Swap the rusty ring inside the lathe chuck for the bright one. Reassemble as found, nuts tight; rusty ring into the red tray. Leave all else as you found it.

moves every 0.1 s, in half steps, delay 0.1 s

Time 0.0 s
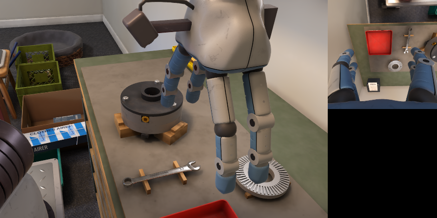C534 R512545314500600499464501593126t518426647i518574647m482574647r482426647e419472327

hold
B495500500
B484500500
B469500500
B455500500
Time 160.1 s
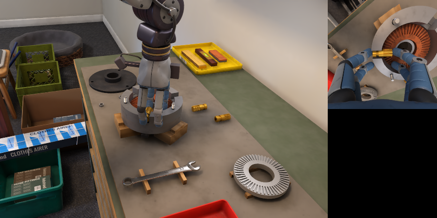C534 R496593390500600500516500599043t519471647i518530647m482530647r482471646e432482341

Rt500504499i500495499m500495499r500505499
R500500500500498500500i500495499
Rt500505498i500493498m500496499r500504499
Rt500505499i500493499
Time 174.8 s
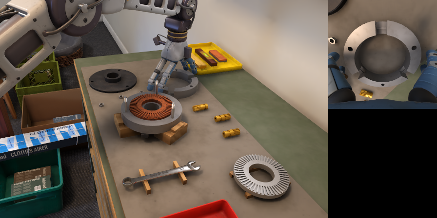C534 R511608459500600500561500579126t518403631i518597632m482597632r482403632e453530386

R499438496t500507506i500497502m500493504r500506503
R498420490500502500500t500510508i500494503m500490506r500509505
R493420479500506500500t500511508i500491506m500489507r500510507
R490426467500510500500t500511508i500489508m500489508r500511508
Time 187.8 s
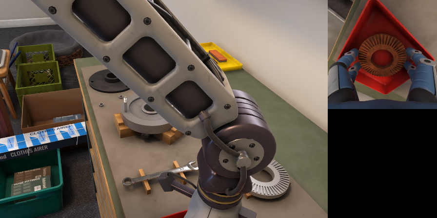C534 R519607313500600500547500588107t519438647i518561647m482562647r482438647e447485312

Ri500501500m500501500r500499500
Rt500495500i500504500m500504500r500496500
Ri500505500m500505500r500495499
Rm500503500
Rt499499499r500499499
R498496500i500501500m500501500r500499500
R498484500t500498499i500503500m500503500r500498500
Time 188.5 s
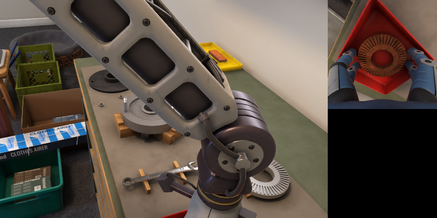C534 R519608313500600500547500588118t519433647i518567647m482567647r482432647e447485312

R500468500t500498500r500498500
R502450501
R505442505
R512454514500502500500
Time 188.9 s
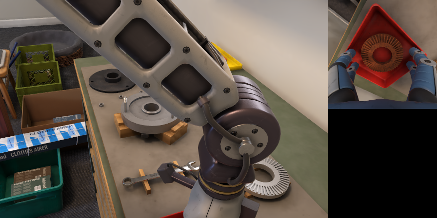C534 R519601313500600500547500588123t518431647i518570647m482570647r482430647e443483312

R520472524500506500500
R535492543500510500500
R552504562500514500500
R567510583500518500500
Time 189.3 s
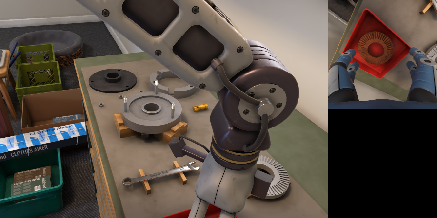C534 R524594318500600500551500586123t518431647i518570647m482570647r482430647e443483314

R576512595500522500500
R581514600500524500500
R579514598500522500500
R574512593502520500500
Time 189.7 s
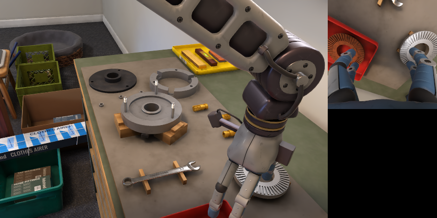C534 R540596338500600499564501577123t518431647i518570647m482570647r482430647e457492323

R567510583501518498500
R549508560501514498500
R529506536500508500500
R514502515500504500500
